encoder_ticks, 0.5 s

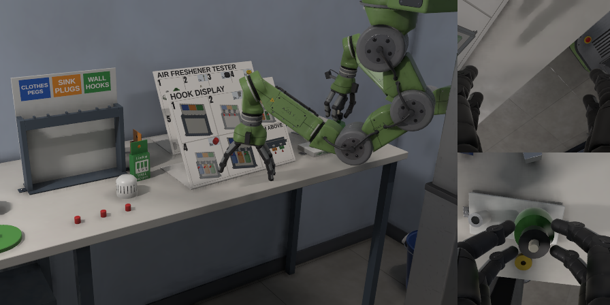R joints -12 -4 62 63 120 148 -150, 539 -99 127, 15 3 -99, 22 -98 0, 41, tips 18 -29 146, 18 28 146, -18 28 146, -18 -28 146. L joints 38 -33 68 83 67 -154 75, 350 397 76, 7 0 -100, -67 -74 -5, 126, tips 18 74 147, 18 -74 147, -18 -74 147, -18 74 147. Torso joints 737. Base. Camera -830 1150 691, 80 -47 -37, -49 -87 3
1910,2006,2752,2767,3411,3731,336,41,18,-29,146,18,28,146,-18,28,146,-18,-28,146,2484,1673,2820,2996,2815,301,2907,126,18,74,147,18,-74,147,-18,-74,147,-18,74,147,737,0,0,2048

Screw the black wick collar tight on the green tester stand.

1908,2063,2816,2579,3348,3803,276,44,18,-30,146,18,30,147,-18,30,146,-18,-30,146,2485,1672,2820,2996,2816,301,2907,126,18,74,147,18,-74,147,-18,-74,147,-18,74,147,737,0,0,2048
